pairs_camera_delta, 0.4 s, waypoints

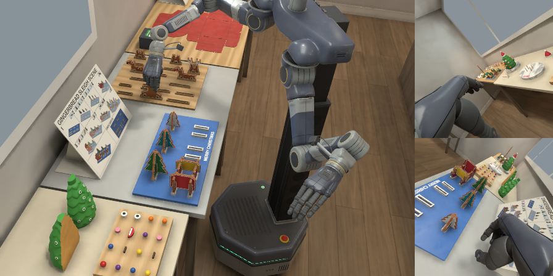R -226 -224 1984, -5 75 66, -18 64 -75, 11, tips 15 29 124, 15 65 126, 6 44 74, -10 40 66, -21 39 59. L 265 199 1257, -38 87 30, 57 -3 82, 96, tips 15 12 123, 21 -106 124, 4 -106 125, -13 -107 122, -28 -104 102. Base. Camera 2128, 6 -75 -66

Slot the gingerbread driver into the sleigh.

R: position x=-40 y=-81 z=+115 rotation rx=+0.3 ry=-0.8 rz=+0.1 grip=+1 thumb thumb_x=+0 thumb_y=+0 thumb_z=+0 index index_x=+0 index_y=+0 index_z=+0 middle middle_x=+0 middle_y=+0 middle_z=+0 ring ring_x=+0 ring_y=+0 ring_z=+0 little little_x=+0 little_y=+0 little_z=-1 | L: position x=+0 y=-1 z=+0 | base forward=+0 left=+0 turn_left=+0.0
